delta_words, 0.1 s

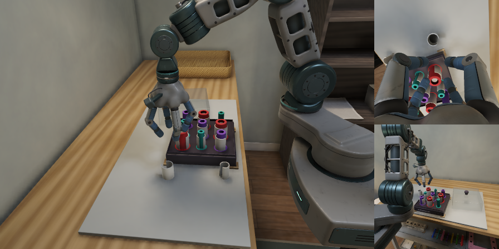R -62 407 635, 0 100 0, -32 0 95, 54, tips 0 -37 157, 36 0 158, 0 36 157, -36 0 157. Base. Camera 552, -2 52 85, 100 4 0

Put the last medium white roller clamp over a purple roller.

R left 14 down 27 near 38 cw 7 open 1t500500500i501500500m500500500r500500500 B500500500
